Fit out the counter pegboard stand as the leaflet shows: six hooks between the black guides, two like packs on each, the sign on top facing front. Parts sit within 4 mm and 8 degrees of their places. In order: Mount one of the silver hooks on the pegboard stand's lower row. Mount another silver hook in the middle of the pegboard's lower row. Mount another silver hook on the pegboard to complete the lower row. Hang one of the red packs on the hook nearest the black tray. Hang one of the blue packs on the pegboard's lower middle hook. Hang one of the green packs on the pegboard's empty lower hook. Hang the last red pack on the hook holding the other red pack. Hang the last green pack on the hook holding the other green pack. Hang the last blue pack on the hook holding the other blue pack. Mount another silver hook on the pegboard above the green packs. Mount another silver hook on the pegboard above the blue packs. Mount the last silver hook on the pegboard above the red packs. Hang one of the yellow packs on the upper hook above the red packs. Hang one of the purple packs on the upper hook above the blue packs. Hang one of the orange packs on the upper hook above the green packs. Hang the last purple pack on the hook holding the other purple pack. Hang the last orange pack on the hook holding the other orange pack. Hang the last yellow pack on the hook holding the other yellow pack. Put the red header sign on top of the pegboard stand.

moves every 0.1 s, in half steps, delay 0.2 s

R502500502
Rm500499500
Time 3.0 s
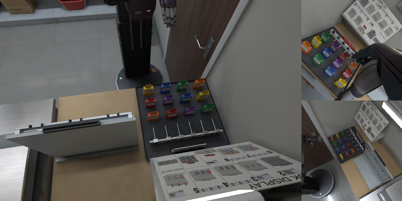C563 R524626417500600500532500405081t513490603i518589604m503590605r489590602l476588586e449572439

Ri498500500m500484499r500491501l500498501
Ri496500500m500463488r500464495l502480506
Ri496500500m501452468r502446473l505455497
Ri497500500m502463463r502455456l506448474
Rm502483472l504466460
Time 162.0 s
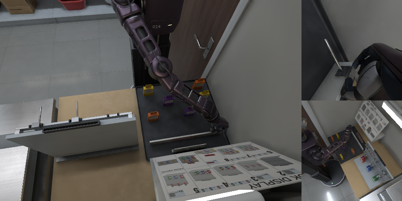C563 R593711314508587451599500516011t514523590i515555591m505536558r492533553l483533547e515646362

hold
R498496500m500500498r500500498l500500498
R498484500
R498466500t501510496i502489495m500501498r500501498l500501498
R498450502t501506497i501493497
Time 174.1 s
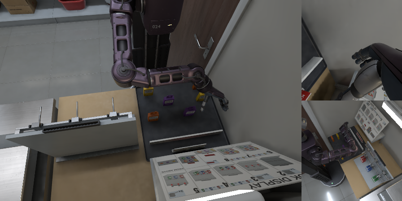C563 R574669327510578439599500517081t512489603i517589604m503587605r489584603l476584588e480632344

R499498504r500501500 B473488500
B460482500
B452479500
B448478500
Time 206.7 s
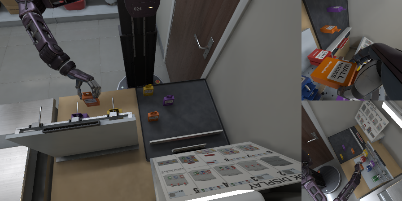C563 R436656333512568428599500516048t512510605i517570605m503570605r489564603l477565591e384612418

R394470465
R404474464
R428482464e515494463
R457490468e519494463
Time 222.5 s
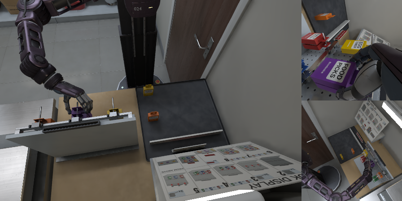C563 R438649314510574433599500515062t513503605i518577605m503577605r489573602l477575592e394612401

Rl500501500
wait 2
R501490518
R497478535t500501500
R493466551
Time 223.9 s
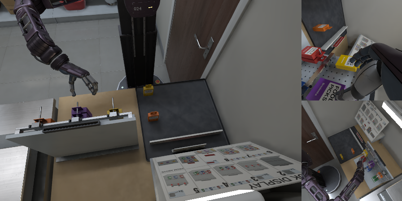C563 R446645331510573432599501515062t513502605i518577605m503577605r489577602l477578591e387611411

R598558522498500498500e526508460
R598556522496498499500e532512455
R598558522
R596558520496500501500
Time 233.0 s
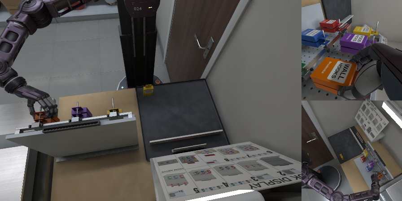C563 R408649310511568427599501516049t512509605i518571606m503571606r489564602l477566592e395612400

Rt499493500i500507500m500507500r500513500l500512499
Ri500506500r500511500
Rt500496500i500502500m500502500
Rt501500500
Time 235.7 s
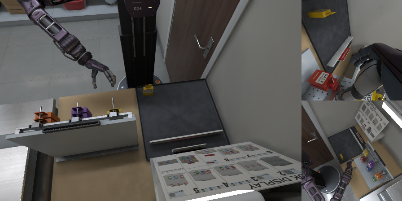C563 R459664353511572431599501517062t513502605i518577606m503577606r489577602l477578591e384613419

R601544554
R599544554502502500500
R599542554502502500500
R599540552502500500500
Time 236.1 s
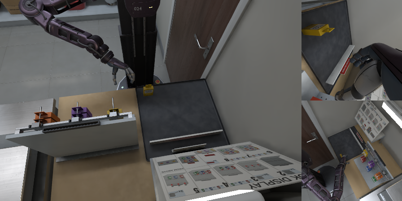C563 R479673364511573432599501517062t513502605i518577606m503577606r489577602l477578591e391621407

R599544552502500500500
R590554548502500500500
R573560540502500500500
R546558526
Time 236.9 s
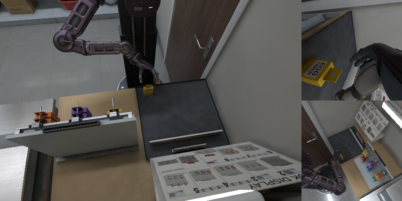C563 R503691377511574434599500516062t513502605i518577606m503577606r489577602l477578591e411646397

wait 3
R500500500
hold
R502500500
R502500500
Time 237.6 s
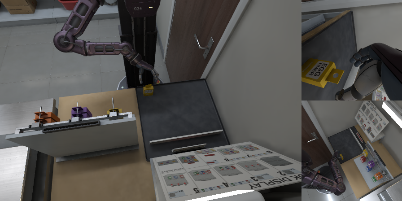C563 R503692376511574434599500516062t513502605i518577606m503577606r489577602l477578591e411646397

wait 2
R502518500
R504536497
R504550497
R503552495e507520509
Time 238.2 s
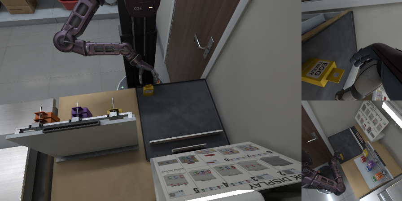C563 R503694376511574434599500516062t513502605i518577606m503577606r489577602l477578591e411648398

R503548495e507516507
R503540495
R502522498
R502508500
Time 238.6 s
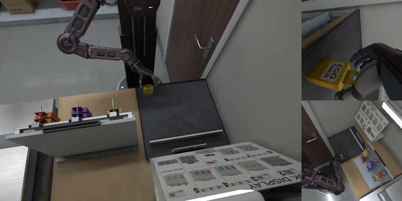C563 R504703375511574434599500516062t513502605i518577606m503577606r489577602l477578591e413652399

hold
R502500502t500504500i500496500m500494500r500495500l500496501
Rt500501500i500501500m500500499
Rt500508500i500497500m500498499l500496501
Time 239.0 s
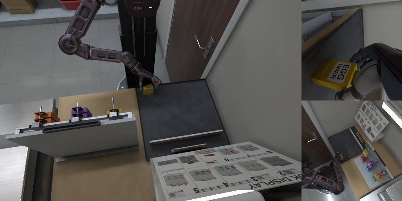C563 R504705375511574434599500516061t513502605i518576606m503576606r489576602l477577591e413652400

Rt500503500i500497500m500495500r500495500l499495500
Ri500491499m500495500r500495500
Rt500503500i500497500m500495501
Rt500498500i500496500m500501500l500499500
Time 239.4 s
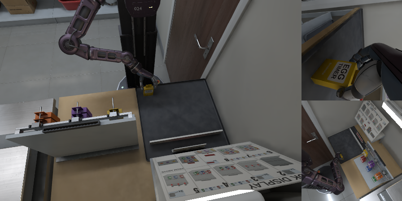C563 R504705375511574434599500516052t513507605i518572606m503571605r489569602l477570592e413652400

Rt500507500i500498500m500499500r500498500l500498500
Rt501515499i500493500m500496499
Rt501523497i500490499m500494499
Rm500494499
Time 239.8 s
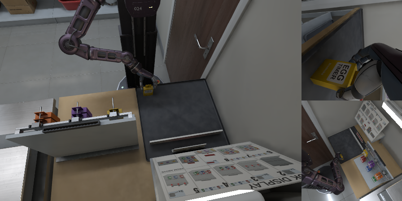C563 R504705375511574434599500516051t513507605i518570605m503571605r489567602l477568592e413652400

Rt501521497i499487499m500491499r500498500l500498500
Rr500497500l500497500
hold
Ri500487498
hold
R502488502
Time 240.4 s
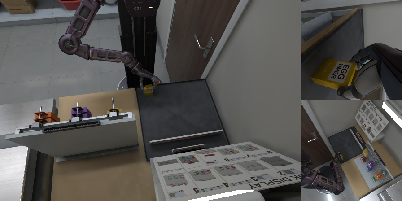C563 R504706375511574434599500516048t513509605i517570606m503570606r490564602l477565592e413652400

R502468502
R502438500
R500410500
R500392498
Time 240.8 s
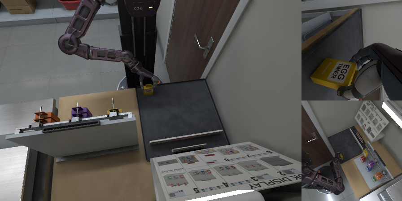C563 R504702375511574434599500516048t513509605i518570605m503570606r490563602l477565592e412649398

R497382492
R488386473
R475396451e471408482
R464410431
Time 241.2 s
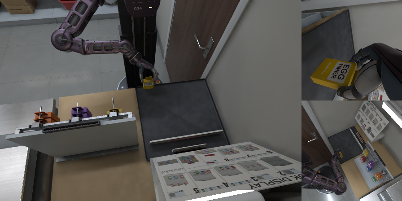C563 R503683374511574434599500516048t513509605i518570605m503570606r490563602l477565592e410641394

R456420418
R451428416
R445432415
R437440416
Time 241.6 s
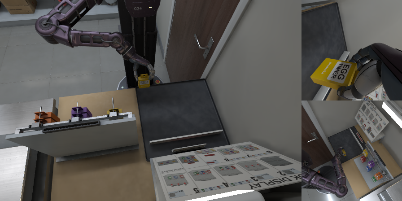C563 R496665362511574434599500516048t513509605i518570605m503570606r490563602l477565592e404624392

R428450420
R420460423
R417466427
R430476435
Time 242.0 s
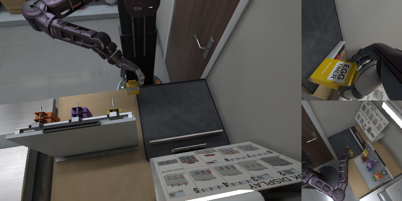C563 R482652343511574434599500516048t513509605i518570605m503570606r490563602l477565592e396611398

R452486450
R477496467
R492498485
hold
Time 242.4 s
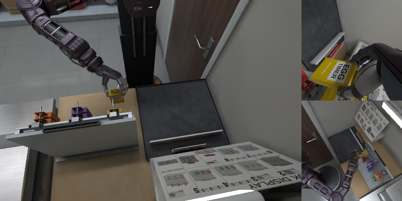C563 R469648332511574434599499516048t513509605i518570605m503570606r490563602l477565592e395610400

hold
R503500504
hold
hold
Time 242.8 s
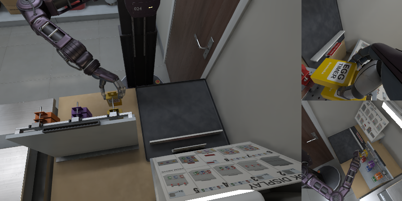C563 R468648330511574434599500516048t513509605i518570605m503570606r490563602l477565592e395610400

R505500503
hold
hold
R503500504
hold
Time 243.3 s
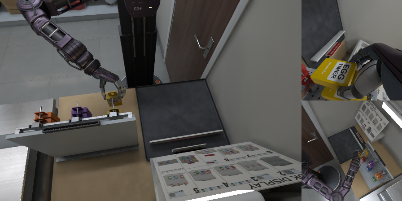C563 R468648330511574434599500516048t513509605i518570605m503570606r490563602l477565592e395610400

hold
R502498498496502499500
R503498492494502499500
R504498483
R507498477
R508500471498500500500
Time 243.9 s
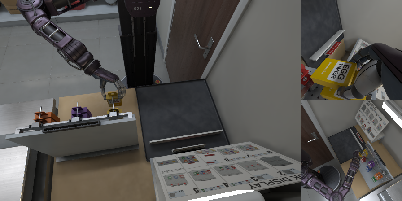C563 R468648329511573432599500516048t513509605i518570605m503570606r490563602l477565592e395610399

R510500468
R508502471
R507504477
R504504487
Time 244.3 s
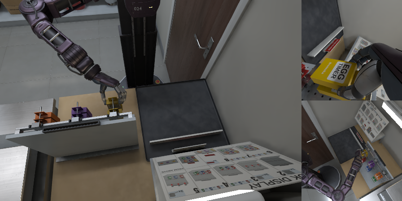C563 R470648322511572432599500516048t513509605i518570605m503570606r490563602l477565592e399611395

R503500495
hold
hold
hold
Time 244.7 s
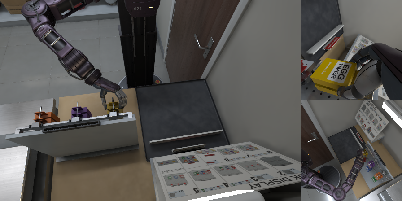C563 R470649320511572432599500516048t513509605i518570605m503570606r490563602l477565592e400612394

hold
R500498502
R501496504
R501496504
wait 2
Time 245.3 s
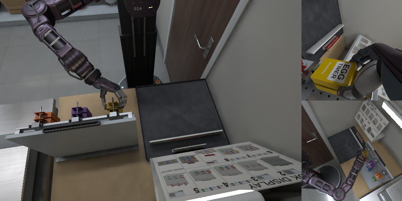C563 R470649320511572432599500516048t513509605i518570605m503570606r490563602l477565592e400612394

Rt500516498i499491500m501493499
Rt500505500i500497500m500498500
Rt500499500i500501500m500501500r500501500l500501500
Rt500497500i500503500m500503500r500504500l500504500
Rt500495500i500505500m500505500r500506500l500505500
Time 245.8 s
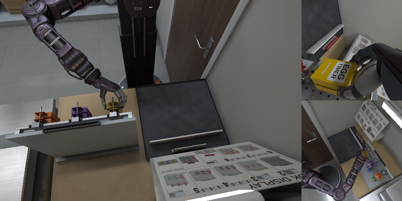C563 R470649320511572432599500516050t513508605i518570605m503571606r490563602l477565592e400612394

Rt500493500i500507500m500507500r500513500l500512499
Rt500495500i500504500m500504500l500508499
Rt500498500
Rl500502500
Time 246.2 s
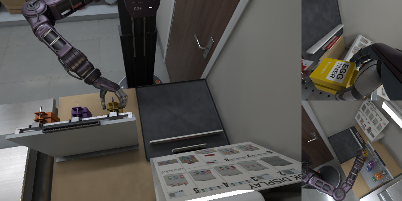C563 R470649320511572432599500516063t513501605i518577605m503577606r489575602l477576591e400612394

Ri500499500
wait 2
R499488518
R497476537
R494464553502502498500
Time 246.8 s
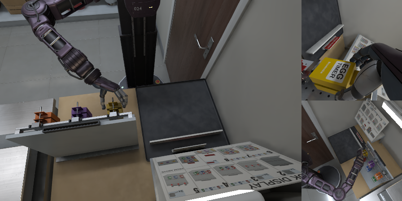C563 R470649320511572432599500516063t513501605i518577605m503577606r489577602l477578591e400612394

R495458565504506497500
R510460579507514495500e471476539
R531468588513520492500
R552480591515522490500
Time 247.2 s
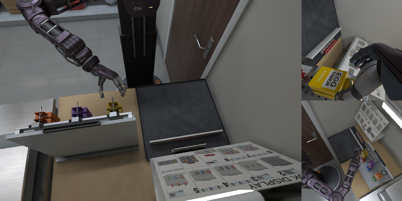C563 R469641333509573433599498511063t513501605i518576605m503577606r489577602l477578591e393608402

R559492584515522490500
R552498565511518492500
R537500547509512495500
R520500525506506497500
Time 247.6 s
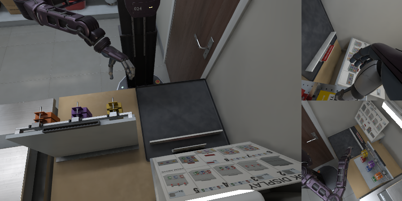C563 R477638348505578438600492498063t513501605i518576605m503577606r489577602l477578591e393606403

hold
hold
hold
R504500501
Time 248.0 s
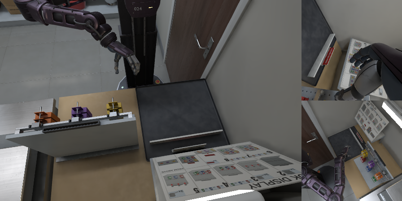C563 R481639352504580440599490493063t513501605i518576605m503577606r489577602l477578591e394606401

hold
Rt500499500i500502501r500499500
Rt500495500i501506501m501503500r500486497l501494502
Rt500491499i502510499m501508500r501464483l503476500
Rt500490498i502510498m502511499r502460466l506456483
